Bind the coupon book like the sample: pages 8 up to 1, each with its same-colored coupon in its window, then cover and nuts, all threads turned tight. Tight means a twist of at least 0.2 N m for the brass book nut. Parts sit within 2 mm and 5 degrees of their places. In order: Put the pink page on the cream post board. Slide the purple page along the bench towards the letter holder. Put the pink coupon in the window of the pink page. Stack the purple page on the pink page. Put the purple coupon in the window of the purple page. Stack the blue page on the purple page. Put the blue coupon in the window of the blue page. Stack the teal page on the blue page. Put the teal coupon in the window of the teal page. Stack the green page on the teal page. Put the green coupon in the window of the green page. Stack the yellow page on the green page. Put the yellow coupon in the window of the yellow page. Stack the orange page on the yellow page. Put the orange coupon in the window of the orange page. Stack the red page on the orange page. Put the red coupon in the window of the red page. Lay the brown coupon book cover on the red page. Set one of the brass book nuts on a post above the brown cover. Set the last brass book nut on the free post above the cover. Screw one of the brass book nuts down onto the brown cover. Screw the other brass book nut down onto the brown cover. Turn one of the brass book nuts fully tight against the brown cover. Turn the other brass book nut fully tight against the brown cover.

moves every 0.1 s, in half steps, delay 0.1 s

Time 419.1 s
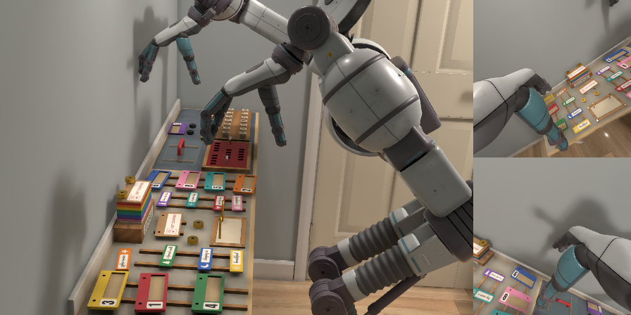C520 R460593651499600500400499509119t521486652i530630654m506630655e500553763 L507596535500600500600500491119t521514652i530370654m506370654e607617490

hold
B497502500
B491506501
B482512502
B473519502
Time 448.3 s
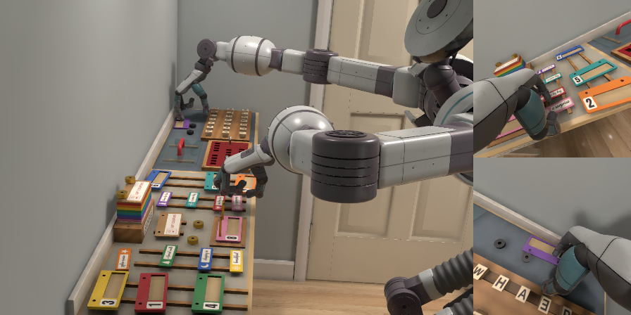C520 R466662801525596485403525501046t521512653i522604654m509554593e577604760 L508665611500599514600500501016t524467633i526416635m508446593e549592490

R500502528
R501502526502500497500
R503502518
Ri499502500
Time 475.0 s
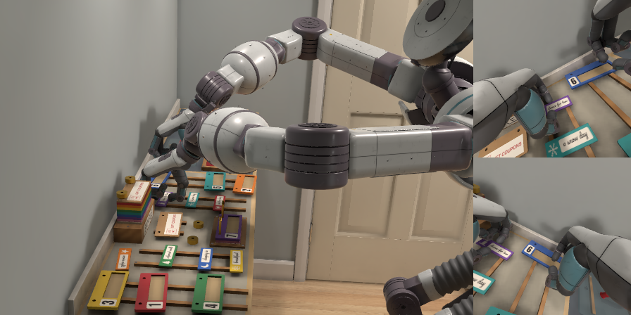C520 R460658654499599486400500505004t524541633i526576635m509554592e563578744 L458671614502599513600500491010t524464633i526422636m508446592e540593505

L503498499t500497499i500503499
L506484497m500500496
L517466491i501504499m500500496
L542452480t501497499m500500496
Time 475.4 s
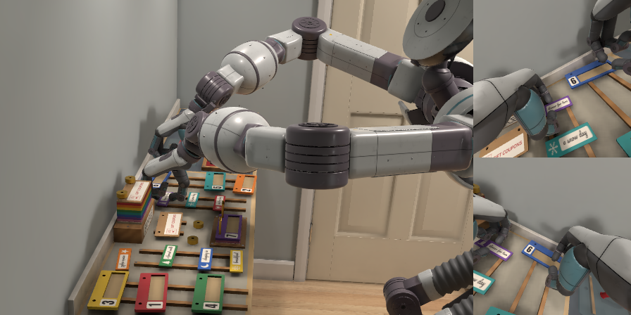C520 R460658654499599486400500505004t524541633i526576635m509554592e563578744 L458670614502599513600500491010t524465633i526422635m509447588e540593504

L565448468m500500496e536474447
L571448461m500500496e541478441
L569454457500498500500e543480442
L568468447m500499498e550490434
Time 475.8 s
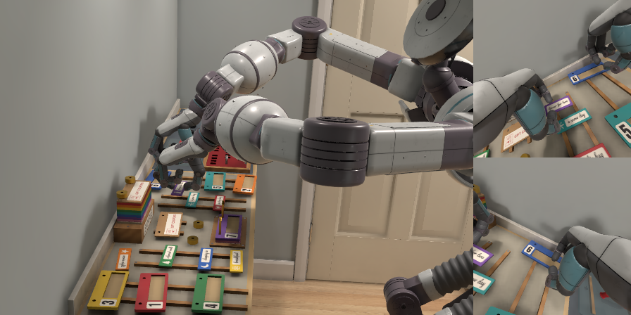C520 R460658654499599486400500505004t524541633i526576635m509554592e563577744 L470659608501599514600500492010t525465633i527422635m509446583e547587494

Re499494497 L568484438501498498500e558498428
L573494429
L578496425501498498500
L581502424502498497500
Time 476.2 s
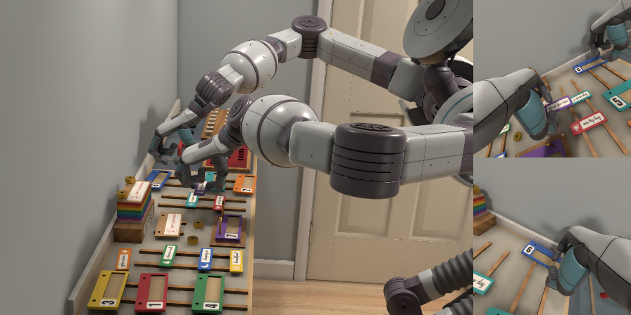C520 R459658654499599486400500505004t524541633i526576635m509554592e563576744 L485654595500599514600501493011t525465633i527422635m509446581e559586479

L573504429e580516431
L558518444501500498500e567520444
L542534460e546522464
L522548478e521524484
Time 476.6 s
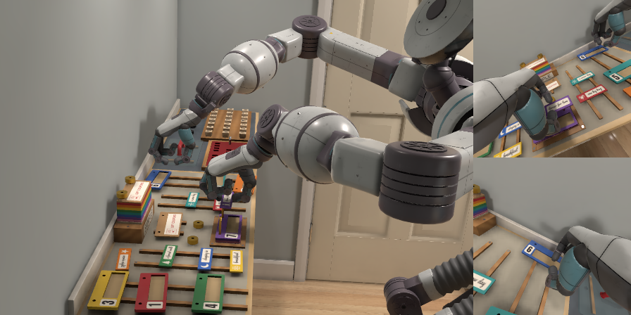C520 R460658654499599486400500505004t524541633i526576635m509554592e563577744 L502656579500599516600501494011t525465633i527422635m509446581e578590463

L508552493e503524495
L500542500
L500528500
L500512500
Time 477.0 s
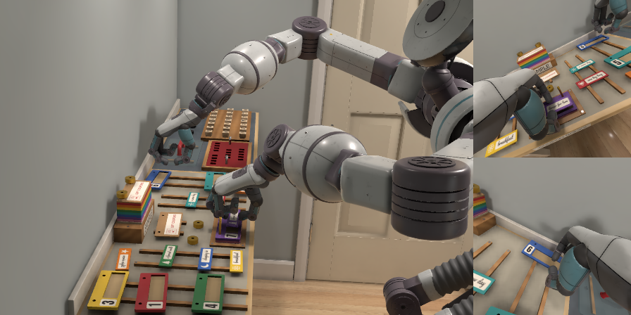C520 R460659654499599486400500505004t524541633i526576635m509554592e563578744 L504666577501599516600500494011t525465633i527422635m509446581e578594462

hold
hold
hold
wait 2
L498504499500498500500
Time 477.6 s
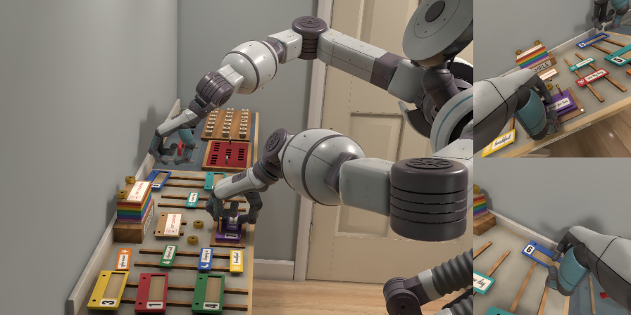C520 R460658654499599486400500505004t524541633i526576635m509554592e563577744 L504667577501599516600500494011t525465633i527422635m509446581e578594462

L498508499500496500500
L497508501
hold
L501502498
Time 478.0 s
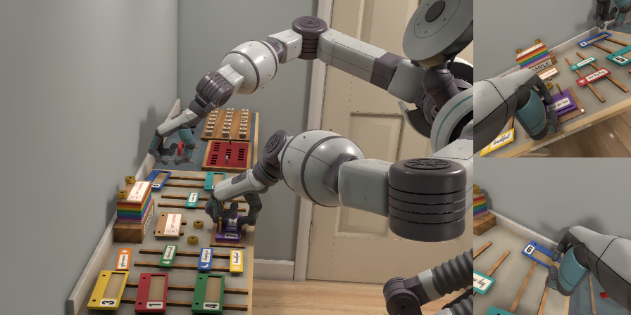C520 R460658654499599486400500505004t524541633i526576635m509554592e563577744 L503668577501599516600500496011t525465633i527422635m509446581e577594463

L503502495
L503502495
L502502497
hold
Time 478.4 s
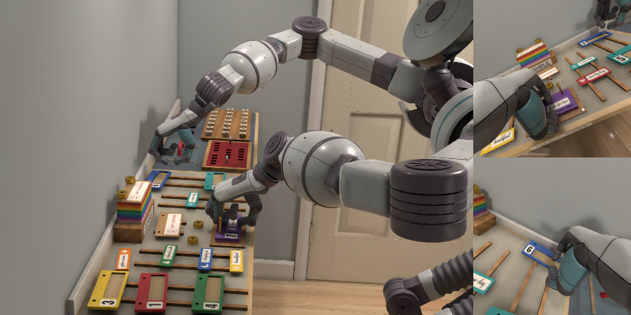C520 R460658654499599486400500505004t524541633i526576635m509554592e563577744 L504669577501599516600500496011t525465633i527422635m509446581e578594462

L499502502t499498499i500503499m500499499
Lt500499500i500501500m500499500
L499502502499500502500t500501500i500499500m500501500
Lm500501501
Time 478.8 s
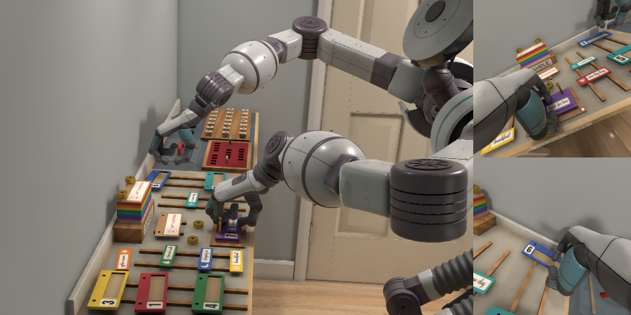C520 R460658654499599486400500505004t524541633i526576635m509554592e563577744 L504669577501599516600500496011t525465633i526422636m508445581e578594462

L500500500t500502500i500498500
L500480500
L499456497t500504500i499496500
L499438490498500499500i499495500m500500504
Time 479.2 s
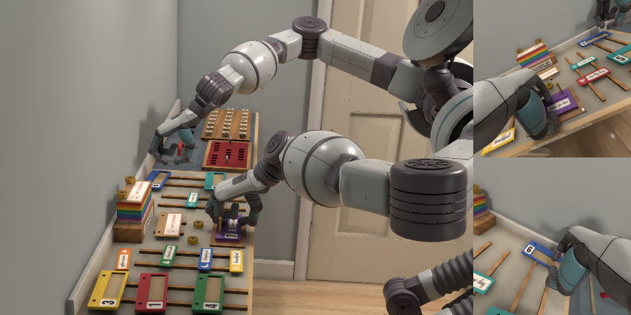C520 R460658654499599486400500505004t524541633i526576635m509554592e563577744 L503667577500599515600501496013t525466633i527420636m509446582e578594462

L497436477498502499500t500501500m500500507e522482485
L492454454498502499500m500500508
L489480436498502499500m500500507
L491492444
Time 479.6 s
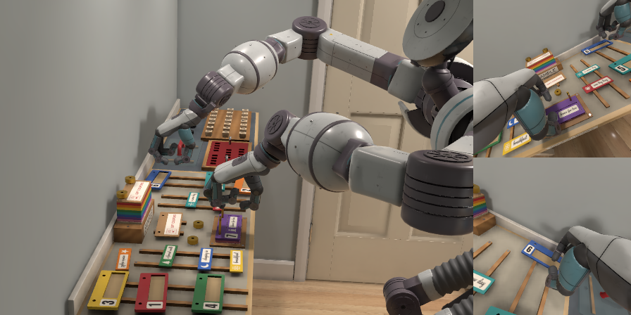C520 R460658654499599486400500505004t524541633i526576635m509554592e563578744 L502655569501599514600500495017t524468633i526416636m509446589e586590458

L494496462
L497498482
Lm500500501
L500500500
